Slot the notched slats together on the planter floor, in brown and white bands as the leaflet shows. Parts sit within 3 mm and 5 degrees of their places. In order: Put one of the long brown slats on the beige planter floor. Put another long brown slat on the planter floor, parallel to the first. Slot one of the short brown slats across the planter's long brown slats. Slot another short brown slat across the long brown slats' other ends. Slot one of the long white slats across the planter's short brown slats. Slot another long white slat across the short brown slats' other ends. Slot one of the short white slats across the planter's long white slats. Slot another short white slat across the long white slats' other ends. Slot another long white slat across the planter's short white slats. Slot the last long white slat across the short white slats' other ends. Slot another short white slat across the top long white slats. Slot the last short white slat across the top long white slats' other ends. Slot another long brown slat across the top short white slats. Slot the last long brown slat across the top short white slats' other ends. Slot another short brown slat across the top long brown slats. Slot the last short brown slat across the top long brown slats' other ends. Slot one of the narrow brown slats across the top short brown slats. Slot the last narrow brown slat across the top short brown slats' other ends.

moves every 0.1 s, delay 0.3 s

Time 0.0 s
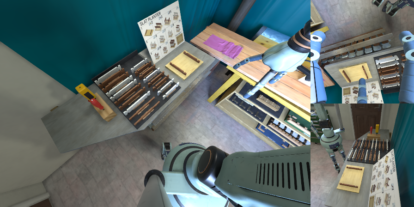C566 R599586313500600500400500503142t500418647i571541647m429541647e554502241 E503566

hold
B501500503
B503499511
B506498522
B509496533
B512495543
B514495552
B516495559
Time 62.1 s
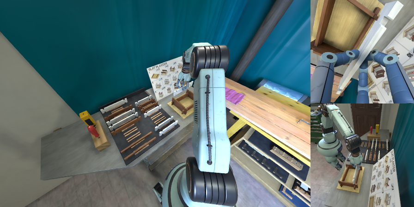C547 R554635415501600500439500579003t500486644i506505643m496505643e545542333 E464547

R500521500501503499500
R500519500
R500512500
R500506500
hold
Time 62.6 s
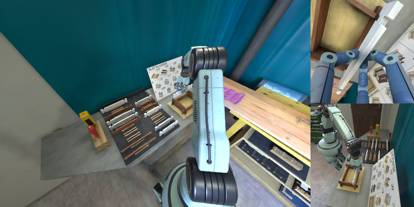C547 R554644415502600501441500581003t500486644i506505643m496505643e545544335 E464547

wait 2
R500500500
R500501500
R500503500
R500504500
R500505501
R500505501
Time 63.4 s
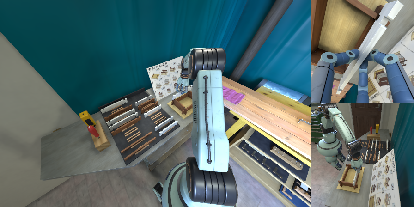C547 R554646415502600502441500581003t500486644i506505643m496505643e545545335 E464547

R500505500
R500505500
R500505500
R500505500
R500505499
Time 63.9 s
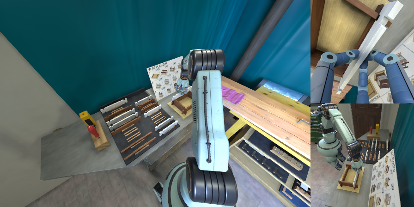C547 R554648415502600502441500581003t500486644i506505643m496505643e545546336 E464547

R500505500
R500505500
R500505500
R500503500
hold
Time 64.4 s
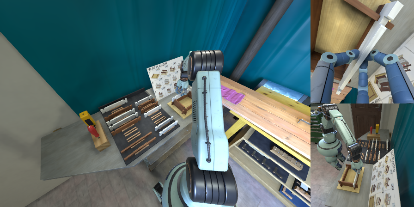C547 R554651415502600502441500581003t500486644i506505643m496505643e545547337 E464547

hold
R500500500
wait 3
Rt500516491i482489486m518487485
R500501500t500503499i497498498m504498498
R500502500t500498500i502501500m498501500
Rt500497500i503501500m497501500
hold
hold
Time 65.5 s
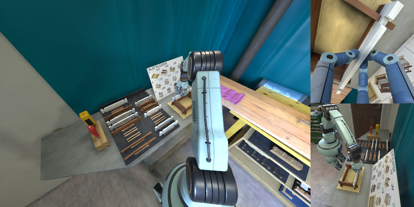C547 R554652415502600502441500581005t500485645i507506643m495506644e545547337 E464547

hold
hold
R500493500t500494500i507504501m491505501
R500485500t500493501i509505502m489505502
R500475500i509504503m489504503
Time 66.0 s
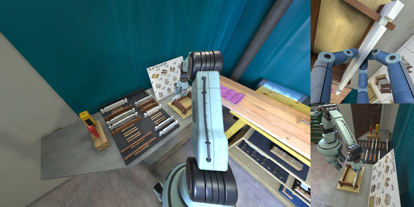C547 R554652415502600502441500581010t500482645i509507643m493507644e545547337 E464547

R498469499t500498501m493502502
R488471494t500500501i504501502m496501501
R475478487499500500500t500500501
R463485481
R456491478i501501500m499500500
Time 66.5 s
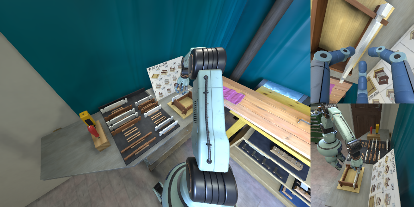C547 R553641414502600502441500581030t500476646i519511646m481512646e544541333 E464547

R453496476
R454499476499500501500
R453501475
R454502476
R454502476
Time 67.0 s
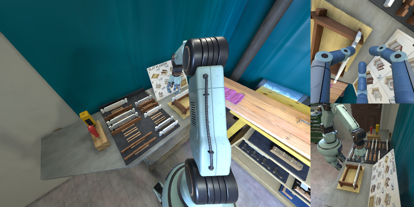C547 R531635403502600501441500581032t500476647i521512646m479512646e534532323 E464547

R453503476
R453505477499499501500
R453506477
R454506477
R454506476
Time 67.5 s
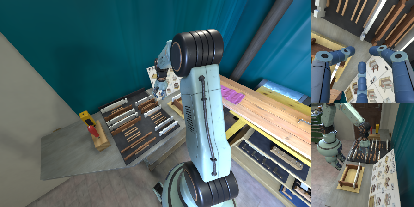C547 R506636389502600501441500581032t500476647i521512646m479512646e524528315 E464547

R453507476
R454508476
R454508476
R453509476499499501500
R454510477
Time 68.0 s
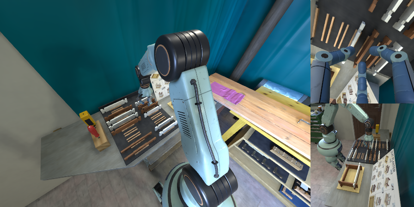C547 R480640375502600501440501580032t500476647i521512646m479512646e514529311 E464547

R454511477
R455512477
R455513477
R463515481
R470516485
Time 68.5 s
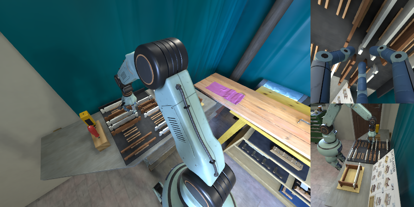C547 R454645361502600500440501580032t500476647i521512646m479512646e501533308 E464547

R482514492
R494510497
R499506499
R501502500
hold
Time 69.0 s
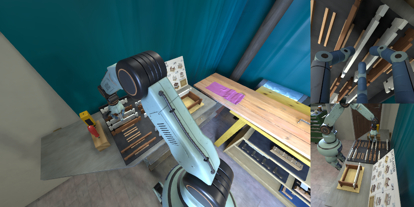C547 R439653353501600500440501580032t500476647i521512646m479512646e493539308 E464547

hold
R501509500
R501518499500499501500t500504500i496498500m504498500
R500521500t500508497i491494496m509495496
R500519500t500504500i497498500m503498500
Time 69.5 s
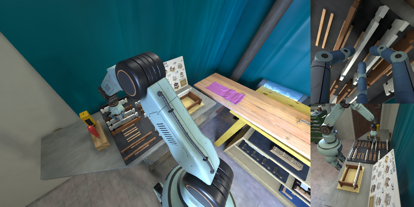C547 R439654353501600500440501580032t500476647i521512646m479512646e492540309 E464547

R500512500t500508496i490494495m510494495
Rt500498501i502502501m497502501
Rt500506498i492496497m507496497
Rt500495502i501501503m494503503
hold
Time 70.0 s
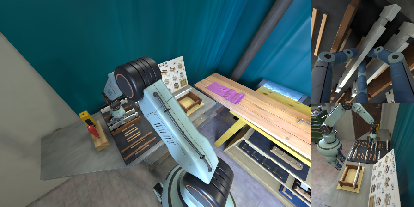C547 R439663353500600500439500579014t500484644i513507644m487507644e490543311 E464547

Ri501500503
Ri498498501
Rt500501500i499499499m501500500
Rt500512495i486491491m516491492
Rt500504500i498498500m504498500
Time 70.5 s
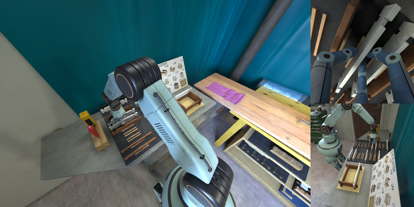C547 R439663353500600500439500579022t500479646i513508647m482510646e490543311 E464547

Rm501499501
Rt500496502i506502503m498501504
Rm501499502
Rt500503499i497498499m502499499
Rt500516493i481489489m516491489
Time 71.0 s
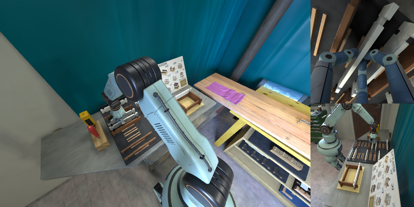C547 R439663353500600500439500579012t500482646i509506646m488507646e490543311 E464547

Rt500505500i499499500m502499500
Rt500505498i496496497m505496498
Rt500516491i483488486m518489487
Rt500526483i472482473m528482474
Rt500523485i475484477m525484478
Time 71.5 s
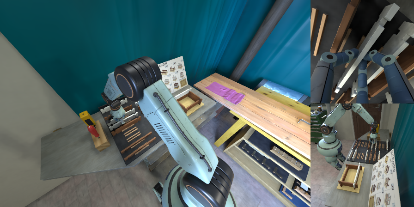C547 R439663353500600500439500579007t500484647i506505645m492506645e490543311 E464547

Rt500523486i475484478
Ri475483477m525484478
Rt500524486i474483476m526483477
hold
R500499500
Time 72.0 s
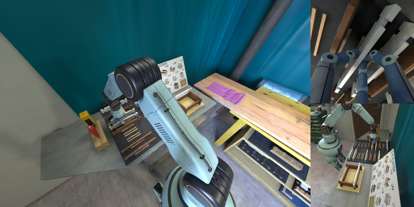C547 R439663353500600500439500579003t500486645i505505644m495505644e490543311 E464547

R500494500
R501486500t500523486i474483477
R503473501m525484478
R507461502
R518459504
R530462507
R539468510499501499500
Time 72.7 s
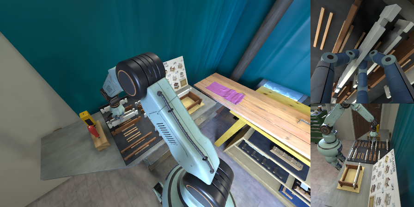C547 R440652353500600500439500579003t500486645i505505644m495505644e495537307 E464547

R544475512i475483478
R547480513500500499500m525484479
R549484513
R550488513t500522487
R550490513
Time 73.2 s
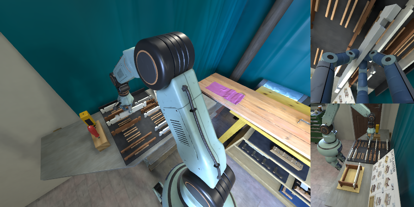C547 R462635359500600500439500580003t500486645i505505644m494505644e510526303 E464547

R551492514i475484478m524484479
R551494513i476484479
R551495513
R551496514m524485480
R552497514
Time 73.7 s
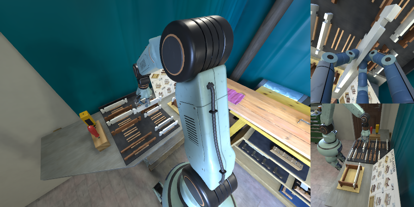C547 R490630367500600499439500580003t500486645i505505644m495505644e522520301 E464547

R551498513500501498500
R551499514t500521487
R551500514
R551501514
R551502514501500499500
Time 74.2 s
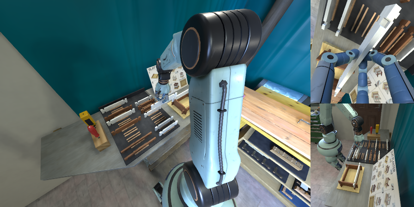C547 R518628375501600499440501580003t500486645i505505644m495505644e531519303 E464547

R551502514t500522487
R551503514
R551504514
R550506514
R547507513
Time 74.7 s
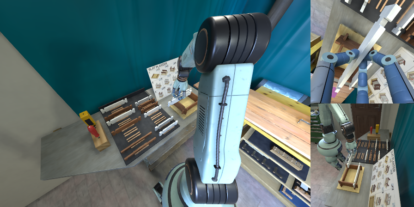C547 R547629383501600500440501580003t500486645i505505644m495505644e540521309 E464547

R543507511
R531507508
R517507505
R507504502
Rt500521487
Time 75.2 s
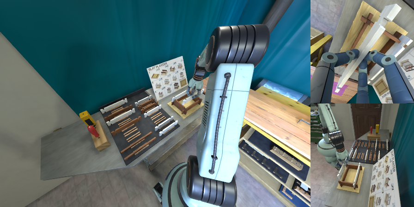C547 R570633390501600499440501580003t500486645i505505644m495505644e550527317 E464547

hold
R499500500500500499500
hold
Rt500522487
R500500500
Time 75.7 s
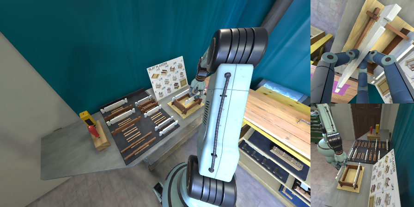C547 R572634391502600500440501580003t500486645i505505644m495505644e550528318 E464547

R500504500
R500509501
R499516501499499500500
R499520501
R500518500500499499500
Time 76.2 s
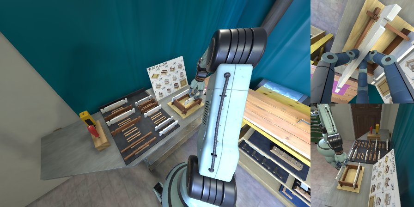C547 R572636391502600500440502580003t500486645i505505644m495505644e551528319 E464547

R500512500
R500506499500500500500
Rt500521487
hold
hold
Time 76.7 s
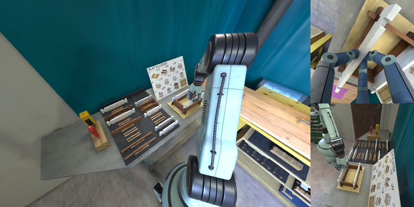C547 R572644391503600499439503579003t500486645i505505644m495505644e551531322 E464547

Rt500522487
R500501501
R500502501
R500504500
R500505500
R500505500
R500505500
R500505500
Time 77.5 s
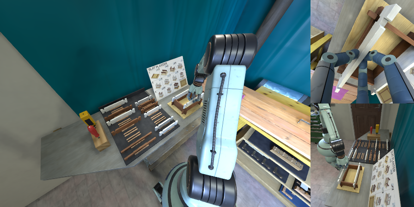C547 R572645391503600499439503579003t500486645i505505644m495505644e551532323 E464547

R500505500
R500505500t500521487
R500505500
R500505500
R500505500
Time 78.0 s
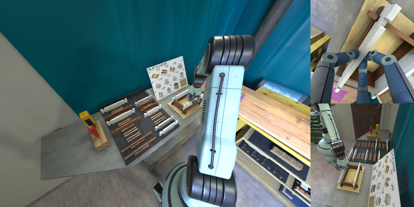C547 R572648391503600499439503579003t500486645i505505644m495505644e552533324 E464547

R500504500t500522487
R500503500
hold
hold
R500500500
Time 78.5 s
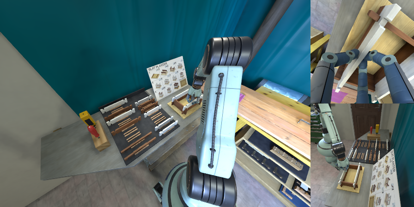C547 R572651391503600499439502579003t500486645i505505644m495505644e552534325 E464547

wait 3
Rt500514493i484490489m515490489
R500501500t500502499i497498498m503498498
Rt500498500i502501500m498501500
Rt500497500i504502500m496502500
Rt500497500i504502500m496502500
Ri503501500
Ri504502500m496502500
Rt500501500i506502501m495502501
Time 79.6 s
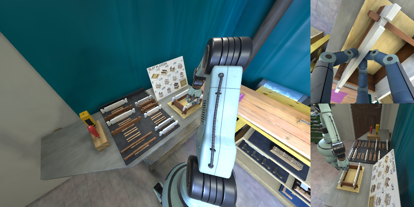C547 R572651391503600499439503579011t500482646i508507645m491507644e552534325 E464547

Rt500500501i506502502m495502502
Rm496501502
Ri503501501m497501501
Rt500499500
hold
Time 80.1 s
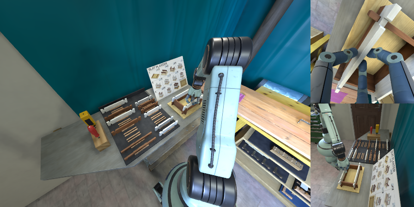C547 R572651391503600499439502579021t500481647i515509646m485509646e552534325 E464547

R500498500t500495500i505502500m495502500
R500491500
R499482499
R499475499
R495475495
R485481485500500501500
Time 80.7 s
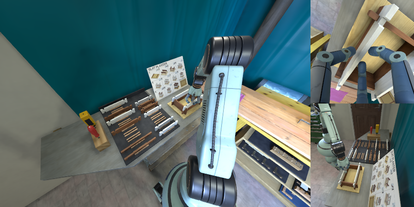C547 R572647391503600499439502579031t500476647i521511646m479512646e551532323 E464547

R474489474
R465496466
R461501462
R461505462
R461507462
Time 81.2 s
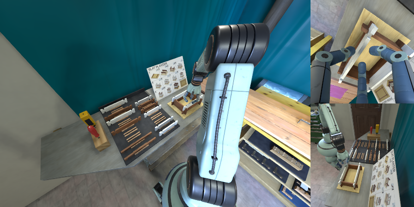C547 R562638380502600500439502579032t500476647i521512646m479512646e545523312 E464547

R460509461500500501500
R461511461500500502500
R462513462
R463515464
R466518468
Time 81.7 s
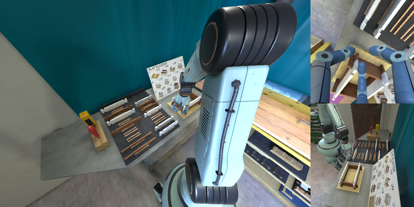C547 R540642358502600500439501579032t500476647i521512646m479512646e537516298 E464547

R473520474
R486518486
R494514495
hold
R500501500500500501500
